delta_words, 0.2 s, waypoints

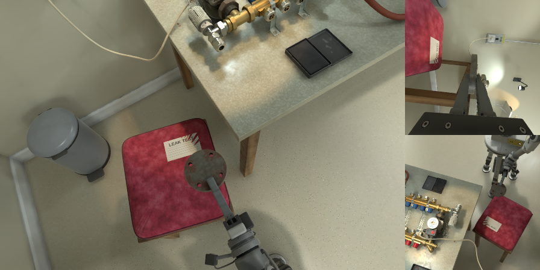R -56 649 140, -44 5 90, -2 -100 4, 14. Camera 1383, -11 92 39, 99 12 0

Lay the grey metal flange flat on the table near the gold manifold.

R right 24 up 46 away 27 tipaway 2 ccw 1 tipleft 1 close 14
